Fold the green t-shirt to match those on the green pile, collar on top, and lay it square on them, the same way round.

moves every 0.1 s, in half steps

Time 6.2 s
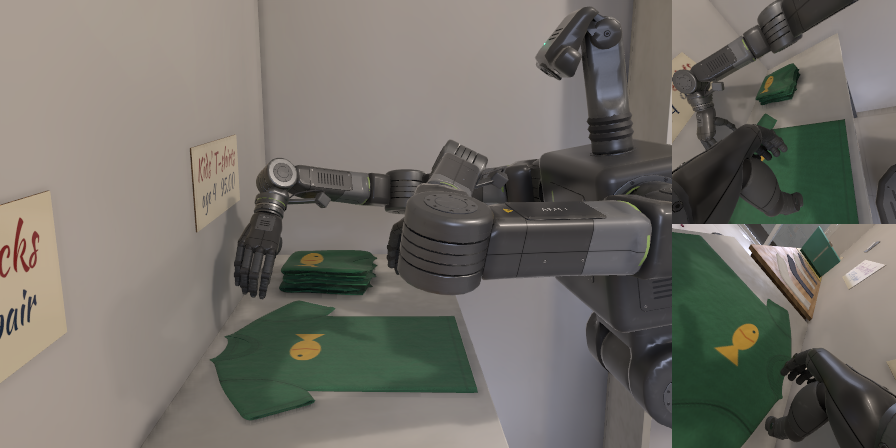C512 R463588543483599501494500400062t514509624i521586626m504586625r488586622l473588609e539552596 L540576517500600499546500411062t515492625i521415626m504414625r488413622l473412609e531538420

R488520496 L535546544502536499500
R490524497 L535552544502536499500e491534536
R490530496 L533558543500538500500
R490532497 L532562541500538500500
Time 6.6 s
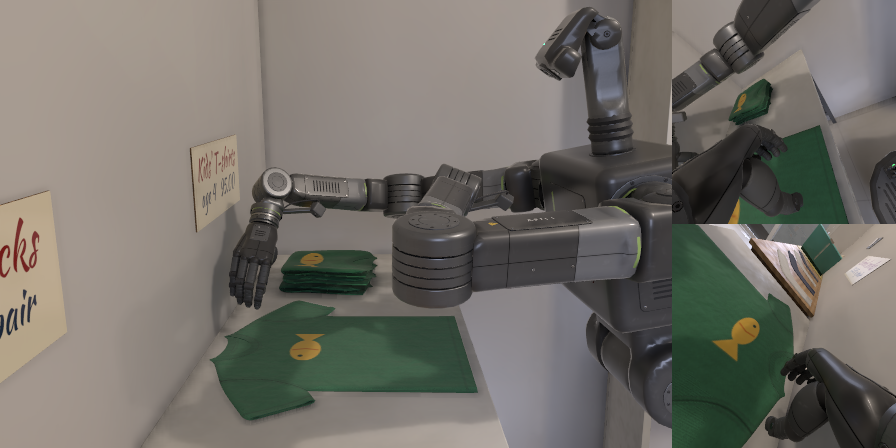C512 R460593543483599501494500400062t515509624i521586626m504586625r488586622l473588609e538554594 L546586526500600500522500403062t515492625i521415626m504414625r488413622l473412609e529544427

R490534496 L532566541500536500500
R492534497e494508485 L529568540503536501500
R494530496 L524556531503530501500
R497522497 L518544523502522499500
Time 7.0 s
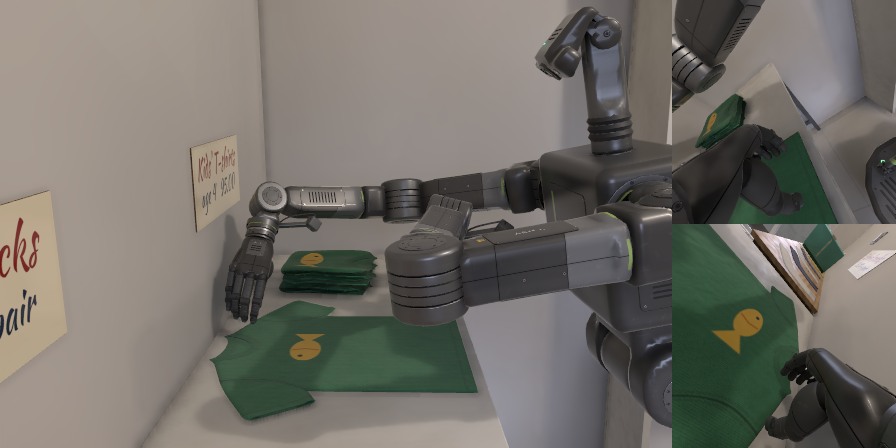C512 R459599542483599501494500400062t515509624i521586626m504586625r488586622l473588609e537556591 L550597534500600500501500400062t515492625i521415626m504414625r488413622l473412609e529553435

R499512498 L511522511500512500500
L506508504
hold
hold
hold
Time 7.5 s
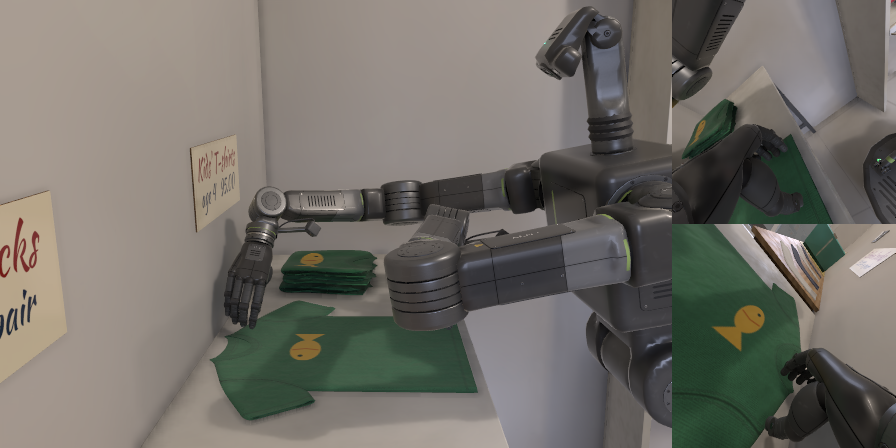C512 R458602542483599501494500400062t515509624i521586626m504586625r488586622l473588609e537557591 L552602536500600500493500400062t515492625i521415626m504414625r488413622l473412609e529555437

hold
hold
L503496497
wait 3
R501500497 L501502497
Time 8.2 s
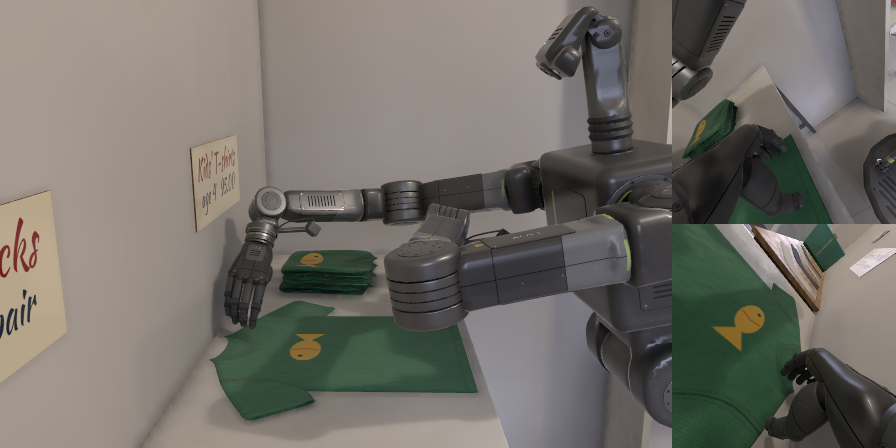C512 R458602542483599501494500400062t515509624i521586626m504586625r488586622l473588609e537557591 L552602536500600500493500400062t515492625i521415626m504414625r488413622l473412609e529555436

R503504497 L501506497
R503510497 L501512497
R506514498 L502514499
R504512498 L502512499
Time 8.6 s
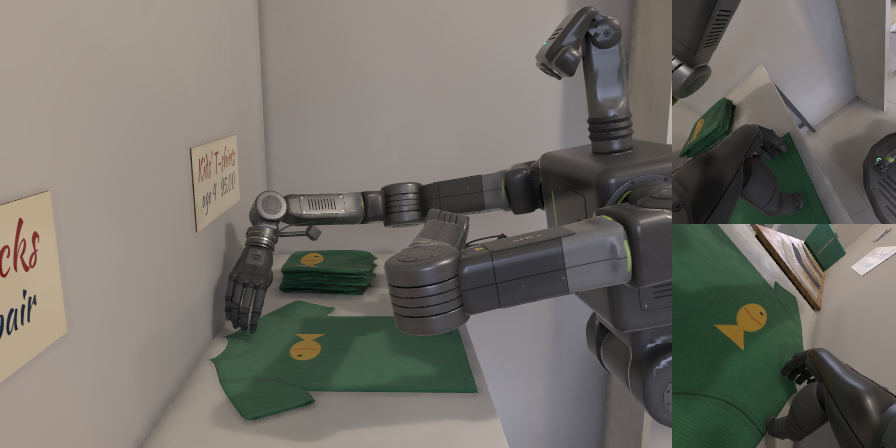C512 R458605542483599501494500400062t515509624i521586626m504586625r488586622l473588609e537558590 L552604536500600500493500400062t515492625i521415626m504414625r488413622l473412609e529556436

R504508498 L502508499
L501504497
R504500498
hold
L504498498
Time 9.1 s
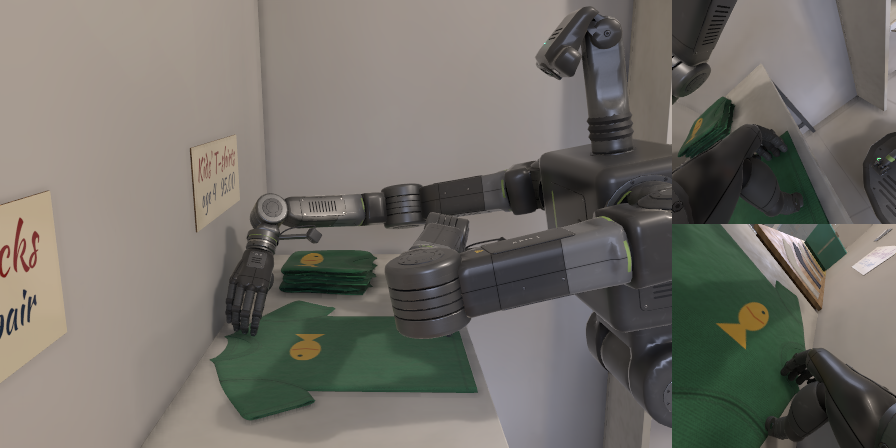C512 R458606542483599501494500400062t515509624i521586626m504586625r488586622l473588609e538559591 L552605536500600500493500400062t515492625i521415626m504414625r488413622l473412609e530557436

hold
R501500497 L504500498
R501502497 L502502499
R501504497 L502504499
R500504500 L501504497
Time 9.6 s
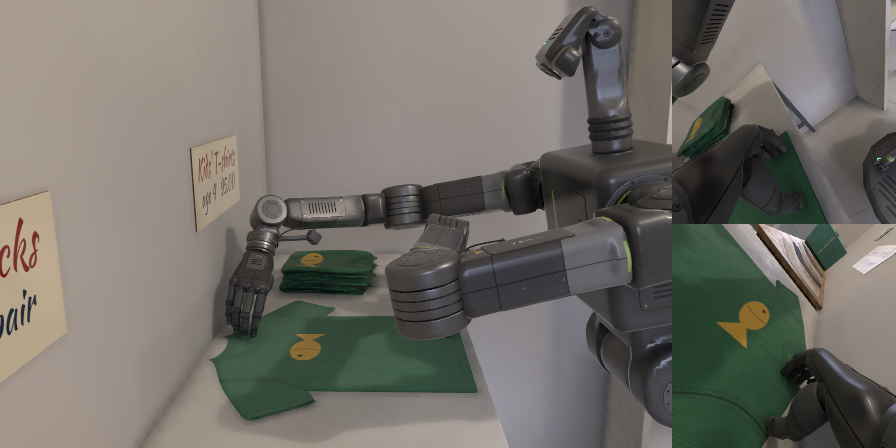C512 R458606542483599501494500400062t515509624i521586626m504586625r488586622l473588609e537559590 L552606536500600500493500400062t515492625i521415626m504414625r488413622l473412609e530558436

R500504500 L501506497
R501506497 L501506497
R501506497 L501506497
L501506497i500499500
hold
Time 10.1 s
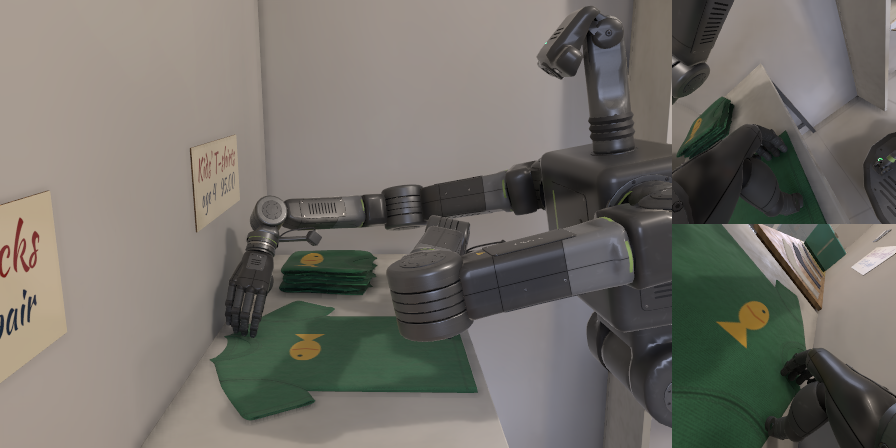C512 R458607542483598500494499400062t515508624i521585626m504586625r488586622l473588609e537559590 L552607536500600501493501400062t514492625i521415626m504415625r488413622l473412609e530558436

Lt501500500
L501504497
hold
Li500498500
R502506499t501499500
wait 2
Rt500506500i500496500m500495500r500495500l500494500 Lt501496500i500504500m500505501r500505500l500506500
Ri500495500 Lm500505500
Rm500495500r500495500l500494500 Li500504500r500505500
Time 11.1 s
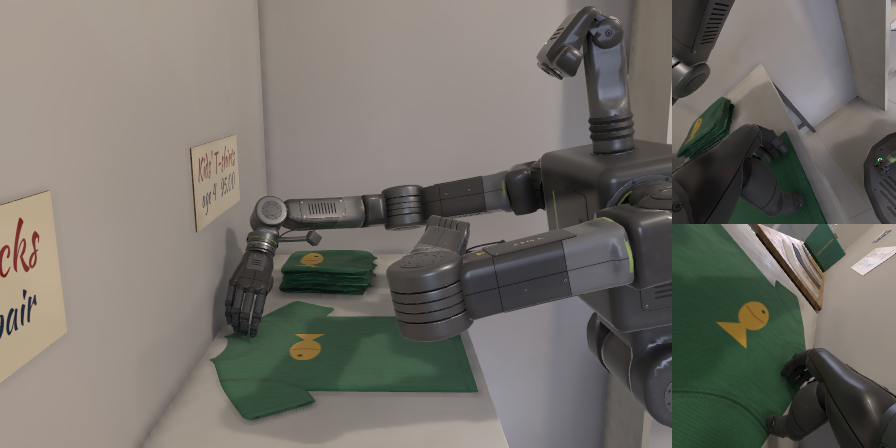C512 R458607542483598500494499400056t515512624i521584625m504581625r488582622l473582609e537559590 L552607536500600501493501400058t515490625i521417626m504418625r488418622l473417609e530558436

Rt500505500i500495500m500495500r500495500l500494500 L501504497t500496500i500505500m500505500r500505500l500505500
Ri500495500m500495500r500495500l500494500 Lt500496500m500505500r500505500l500505500
Rt500504500m500495500r500495500l500494500 Lt500495500i500505500m500505500r500505500l500505500
Rt501504500i500495500m500495500r500495500l500494500 Li500505500m500505500r500505500l500505500
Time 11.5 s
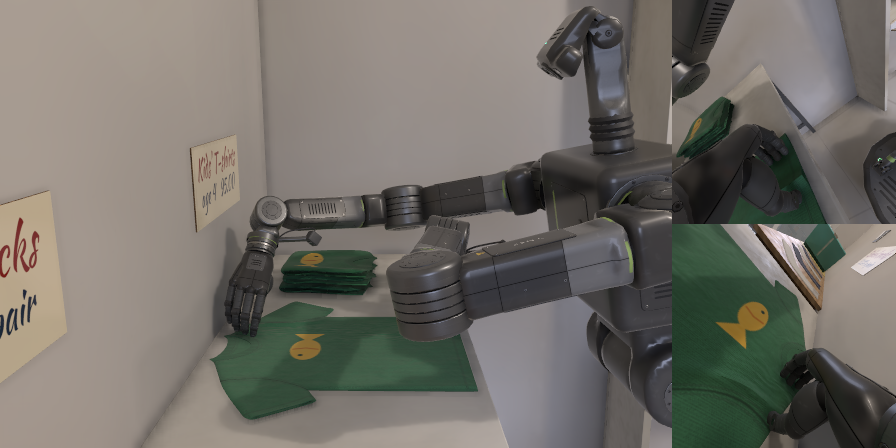C512 R458607542483598500494499400048t514515624i521582625m504576625r488576622l472575609e537559590 L552606536500600500493500400050t514488624i521422625m504423625r488424622l473423609e530558436

Rt501504500m500495500r500495500l500494500 Lt501495500i500505500m500505500r500505500l500505500
Rt500504500i500495500m500495500r500495500l500495500 Lt501495500i500505500m500505500r500505500l500505500
Rt500504500i500495500m500495500r500495500l500495500 Lt501495500i500505500m500504500r500505500l500505500
Rt500504500m500495500r500495500l500495500 Lt500495500i500505500m500504500r500505500l500505500
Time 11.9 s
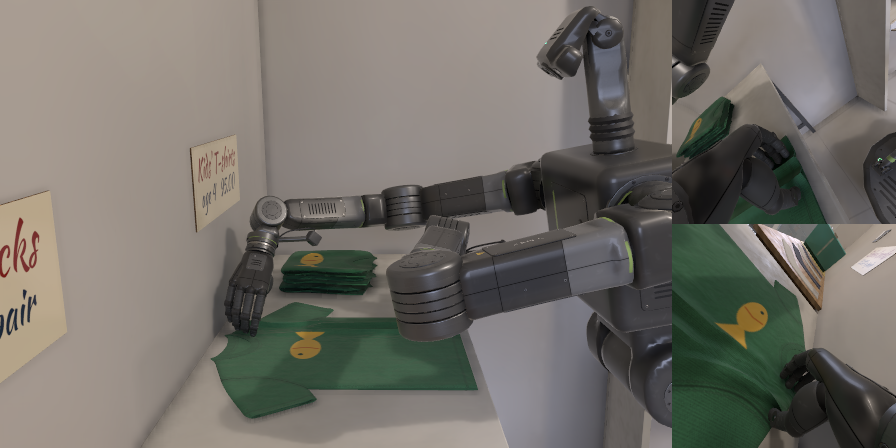C512 R458607542483598500494499400040t515519624i520579625m504569625r488570622l472568609e537559590 L552606536500600500493500400041t515484624i521427625m504428625r488430622l472429609e530558436

Rt500504500i501495500m500495500r500495500l500495500 Lt500495500i500505500m500504500r500505500l500505500
Rt500504500m500495500r500495500l500495500 Lt500494500i500505500m500504500r500505500l500505500
Rt500505500i500495500m500495500r500495500l500495500 Lt501494500i501505500m500504500r500505500l500505500
Rt500505500i500495500m500495500r500495500l500495500 Lt501494500i501505500m500504500r500505500l500505500
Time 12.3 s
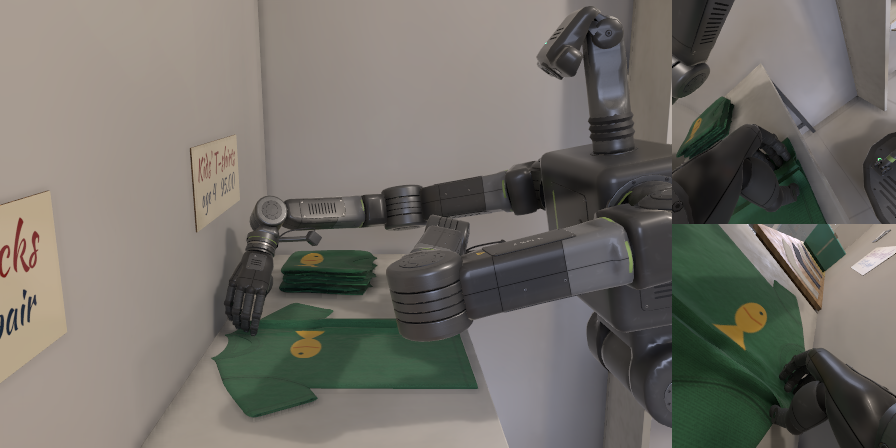C512 R458606542483598500494499400032t515523624i521577625m504564625r488564622l472562609e537559590 L552606536500600500493500400032t514480625i521432625m504432625r488435622l472435609e530558436

Rt500505500i500495500m500495500r500495500l500495500 Lt501494500i500505500m500504500r500505500l500505500
Rt500505500i500495500m500495500r500495500l500495500 Lt500494500i500505500m500504500r500505500l500505500
Rt500505500i500495500m500495500r500495500l500495500 Lt500493500i500505500m500504500r500505500l500505500
Rt500505500i500495500m500495500r500495500l501495500 Lt500493500i500505500m500504501r500505500l500505500
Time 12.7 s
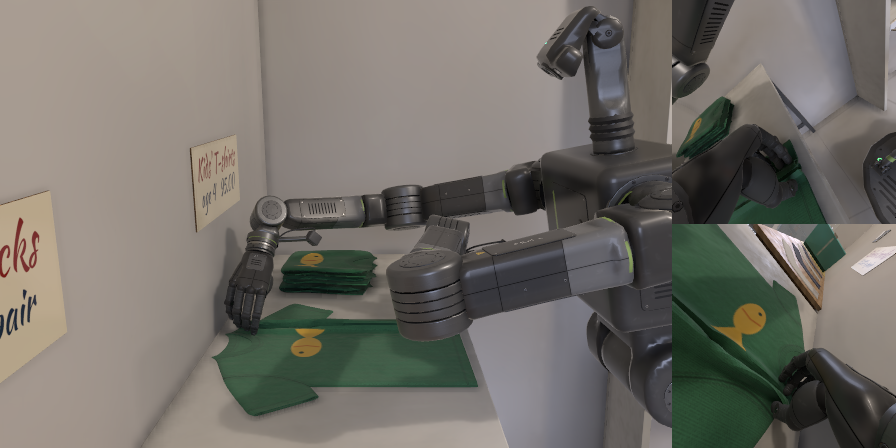C512 R458606542483598500494499400020t515529624i521572625m504557625r488557622l472555609e537559590 L552606536500600500493500400020t514473625i521439625m504438625r488442622l472442609e530558436

Rt500505500i500495500m500495500r500495500l501495500 Lt501493500i500505500m500504501r500505500l500505500
R502506504t500505500i500495500m500495500r500494500l500495500 Lt501493500i500505500m500505500r500505500l500505500
Rt500505500i501494500m500495500r500494500l500496500 L501504497t501493500i500506500m500506500r500506500l500505500
Rt500506500i501494500m500495500r500494500 Lt501492500i500506500m500506500r500506500l500505500
